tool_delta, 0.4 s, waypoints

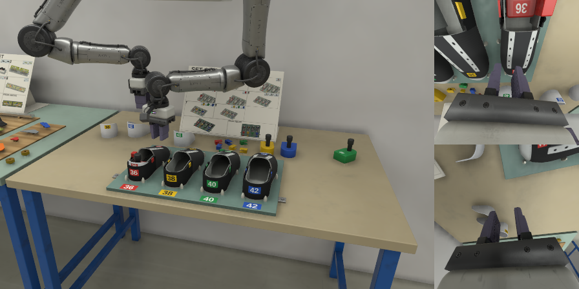R -268 363 1221, 0 100 0, -25 0 -97, 30. L -186 423 1063, 0 100 0, -90 0 44, 23. Base. Camera 538, 1 39 92, 100 -2 0

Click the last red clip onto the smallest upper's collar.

R500500500500500500500 L394461517501500550500 B500500500
